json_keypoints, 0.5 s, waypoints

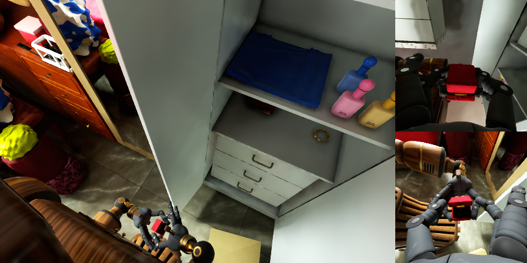R 239 -32 696, 5 84 -54, 100 -3 4, 57, tips 0 -39 145, 23 95 136, 0 36 146, -23 95 136. L 238 -38 639, -2 -98 18, 100 -2 4, 41, tips 0 32 145, 23 -77 145, 0 -27 146, -23 -78 145. Camera 191 -212 1655, 47 22 -86, 45 -89 1
{"right": {"points": [233.5, -132.6, 761.0, 200.9, -30.9, 694.1, 277.5, -33.2, 697.4], "thumb": [0.0, -38.5, 144.8], "index": [23.0, 95.1, 135.7], "middle": [0.0, 35.9, 146.4], "ring": [-23.0, 95.1, 135.7]}, "left": {"points": [240.4, 80.1, 616.5, 268.3, -38.3, 639.7, 207.3, -37.4, 637.4], "thumb": [0.0, 31.7, 144.6], "index": [23.0, -77.4, 145.0], "middle": [0.0, -27.1, 146.0], "ring": [-23.0, -78.0, 145.2]}}

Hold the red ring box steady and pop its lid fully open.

{"right": {"points": [235.4, -149.8, 731.4, 201.3, -35.8, 689.3, 278.9, -38.1, 692.0], "thumb": [0.0, -38.4, 144.8], "index": [23.0, 102.8, 129.0], "middle": [0.0, 36.3, 146.5], "ring": [-23.0, 102.8, 129.0]}, "left": {"points": [240.6, 79.6, 617.3, 262.4, -38.7, 639.2, 215.7, -38.3, 637.7], "thumb": [0.0, 2.5, 133.8], "index": [23.0, -77.4, 144.9], "middle": [0.0, 12.1, 128.0], "ring": [-23.0, -77.9, 145.2]}}
